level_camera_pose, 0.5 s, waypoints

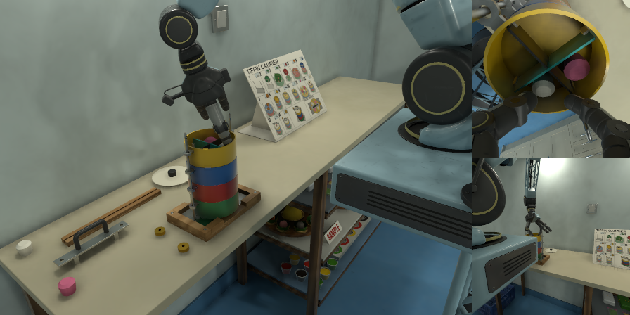R -47 363 870, 30 95 11, -19 -6 98, 34, tips 0 -30 176, 30 121 161, 0 27 179, -30 121 160. Base. Camera 592, -2 45 89, 100 4 0
R488591467530595511481494598034t500500500i500500500m500500500r500500500 B500500500

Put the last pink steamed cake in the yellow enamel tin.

R488589467530595511481494598034i500504497m500501500r500503498
